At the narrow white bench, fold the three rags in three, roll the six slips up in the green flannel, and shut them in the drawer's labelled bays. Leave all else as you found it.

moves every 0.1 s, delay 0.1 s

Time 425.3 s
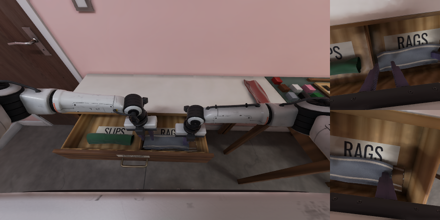C552 R529649308500600500600500498000e599558289 L478638310506600500600494497038e404548294 E500552

R507501499 L502499500
hold
hold
hold
hold
R500495500 L500497500
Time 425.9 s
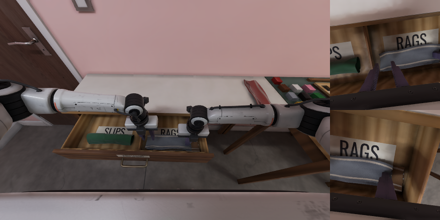C552 R531649307500600500600500498000e600558289 L479637310506600500600494497038e405548294 E500552

R500489500 L500493500
R500487501 L500492500
R500486501 L499491500
R501479502500499500500 L498486501
R503472502500497499500 L498481502
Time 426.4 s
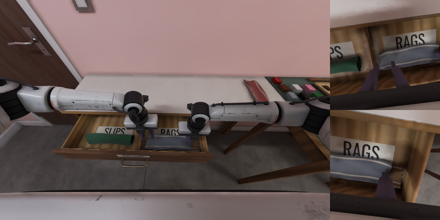C552 R531643307500600500600500498000e602554289 L479633310506600499600494497038e404545294 E500552

R503469502500496500500 L497480502
R503469502500496500500e506481501 L497480503e497486500
R508471504500496500500 L497481504
R512472506499494500500 L496482505
R514473507499493500500 L496483505
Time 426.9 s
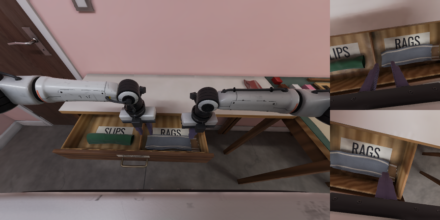C552 R534626309500600500600500506000e606545288 L477622311507600500600493497038e401539293 E500552

R514473507500493500500 L495484505
R515473507500493499500 L495484505
R516474508500493499500 L496484506
R526481511500489500500 L494488508
R536489513500484500500 L493491510
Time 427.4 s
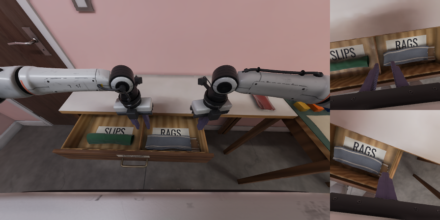C552 R543611314500600500598500520000e614538283 L475613314507600500600493497038e399535292 E500552

R540491514500482500500 L493493511
R540491514500482499500e518491481 L493494511
R541491514500482499500 L493494511500499501500
R541491515500482500500 L493493511
R540491514500482500500 L493493511
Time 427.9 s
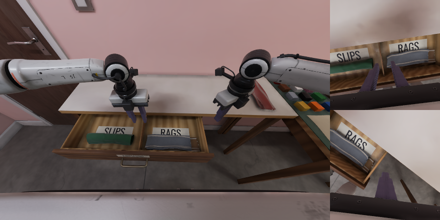C552 R565606321500600500586500551000e624534272 L471609321506600499600494498038e398533291 E500552

R540492514500481499500 L492493511
R541492514500481499500 L492493511501499500500
R541492515500482499500 L493494511
R542495515500482499500e505496491 L493496511
R543499515500482500500e503495493 L492497511
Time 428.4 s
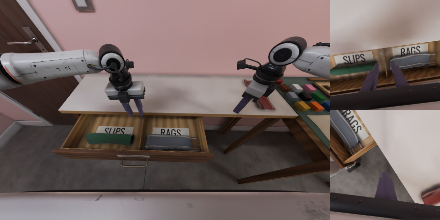C552 R586601328500600500566500575000e627534266 L467605326506600500600494499038e397532291 E500552

R544501516501483500500e503498495 L491498511500499500500
R544501516501483499500 L492498512
R544500516500483499500 L492498512
R544501516500483499500 L492498511
R544501516501483499500 L492498511500499500500
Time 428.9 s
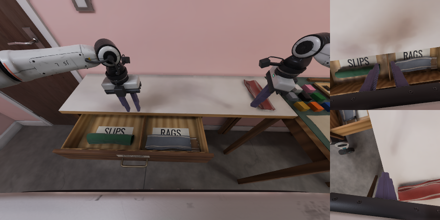C552 R612602338499600499535501594000e628534265 L462604333506600500600494500038e396532290 E500552

R543501515501483499500 L492498512
R538505513501486500500 L492499512500499500500
R534510511500489500500 L492501511
R532512510500490499500 L492502511500499500500
R529511509501491499500 L492502511500499500500
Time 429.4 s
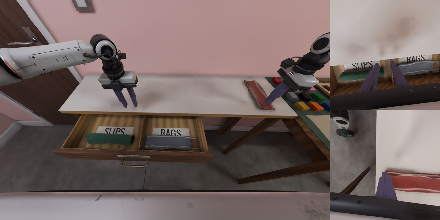C552 R632604344499600499511501599000e625535270 L458604339506600500600494501038e396532290 E500552

R518507506501495499500
L499500502
hold
hold
R501508501
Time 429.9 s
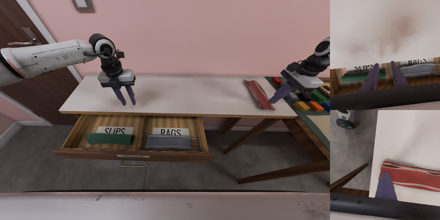C552 R640607347500600500503500600000e622536274 L456604342506600500600494502038e397532291 E500552

R501515502
R500518503
R501517503
R501513501
R500508501
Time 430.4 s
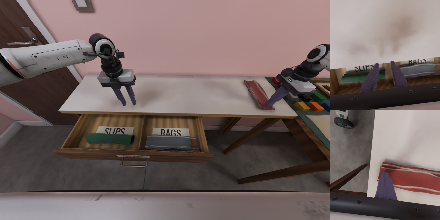C552 R641615348500600500503500600000e620540276 L456604342506600500600494502038e397532291 E500552

R500506500
R500506500
R500504500e500498500
hold
hold
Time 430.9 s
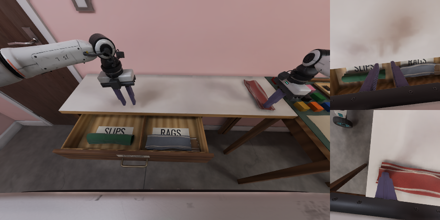C552 R641617348500600500503500600000e620540277 L456604342506600500600494502038e397532291 E500552

hold
R490502500500507500500
R480502501500514500500
R476502501500516500500
R475502500500516500500
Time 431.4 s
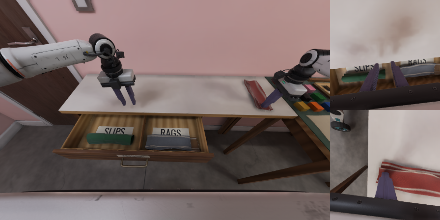C552 R635617348500600500516499599000e621540275 L456604342506600500600494502038e397532291 E500552

R475502500500516500500
R475502501499516501500
R475502501499516501500
R475502500500516500500
R476502500500515500500
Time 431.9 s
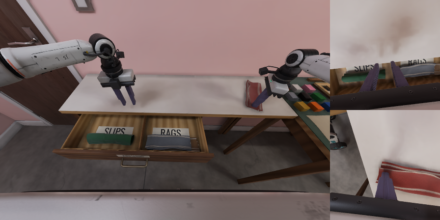C552 R622617349501600500545500589000e622540274 L456604342506600500600494502038e397532291 E500552

R476502500500515501500e498498504
R475502500499514501500e497498504
R475502500500514500500e497500505
R474502501500513500500e497500503
R474502501500512501500
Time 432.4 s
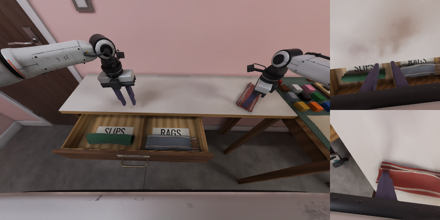C552 R611617349501600500565499576000e621539275 L456605342506600500600494502038e397532291 E500552

R475502501499512501500
R476502501499512500500
R475502500500511500500
R475502500500510500500
R475502500500510501500
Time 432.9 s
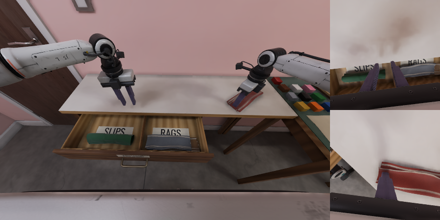C552 R596617350501600500582499558000e617540279 L456604342506600500600494502038e397532291 E500552

R475502500500510501500
R475502500500509500500
R475502501499508500500e490498510
R475502501499508500500
R475502501500508500500
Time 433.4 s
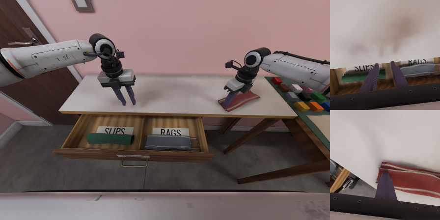C552 R584618350500600500589500545000e614540282 L456604342506600500600494502038e397532291 E500552

R475502500500507500500
R477502500500506500500
R486502499500504501500
R495502499
hold
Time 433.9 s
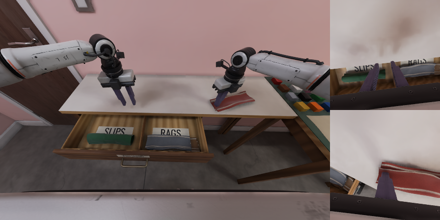C552 R573618351500600501594500534000e610540286 L456605342506600500600494502038e397532291 E500552

hold
R489502500499502500500
R479502500499505500500
R475502500500506499500
R475502501500505500500
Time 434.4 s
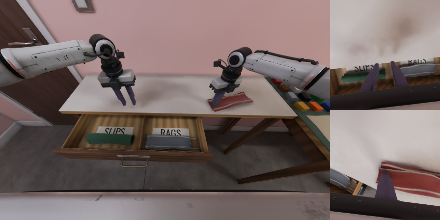C552 R567618351500600500596500529000e606541289 L456605342506600500600494502038e397532291 E500552

R476502501500505500500
R476502500500505500500e487498509
R475502500500504500500
R475502501500504500500
R475502501499504500500
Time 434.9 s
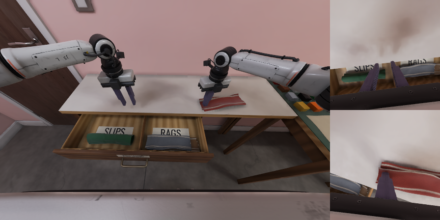C552 R555618352500600500598500521000e601540293 L456605342506600500600494502038e397532291 E500552

R475502500499504500500
R475502500500503500500
R475502500500503501500
R476502501500503501500
R476502501500503500500
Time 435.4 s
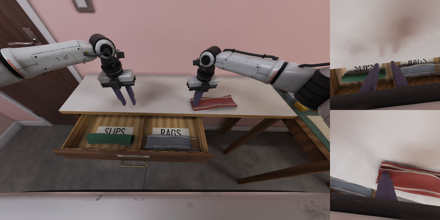C552 R541618352500600500599500514000e590542298 L456605342506600500600494502038e397532291 E500552

R475502500500503500500
R475502500500503500500e481498507
R476502500500502500500
R475502501500502500500
R475502501500502500500
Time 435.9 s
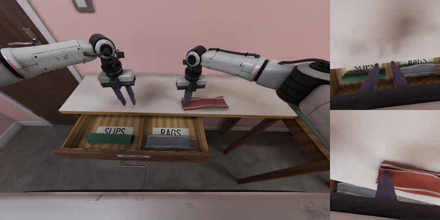C552 R528617353500600500600500509000e580541301 L456604342506600500600494502038e397532291 E500552

R476502500500502500500
R476502500500502500500
R476502501
R475502501500501500500
R475502501500502500500
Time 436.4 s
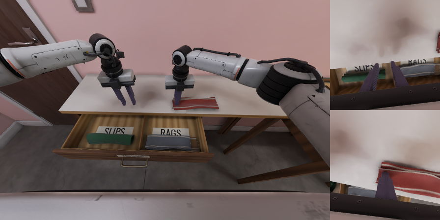C552 R514617353500600500600500506000e568542303 L456604342506600500600494502038e397532291 E500552

R475502500500502500500
R477502500
R486502500
R495502500
hold
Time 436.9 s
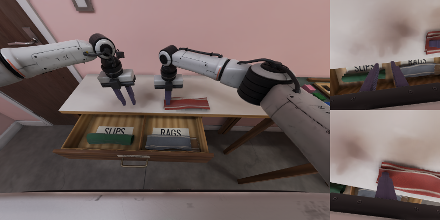C552 R504617353500600500600500504000e560543303 L456604342506600500600494502038e397532291 E500552

hold
R500495500
R501489500e502492501
R506485501e507488501 L502500502
R511486501 L505500503
